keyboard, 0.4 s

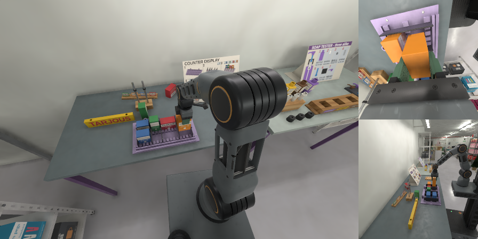R 28 550 431, 0 100 0, 22 0 -98, 44. Base. Camera 709, 0 79 61, 100 0 0

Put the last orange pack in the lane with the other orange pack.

> d3 f18 s1 e1 l1 x5
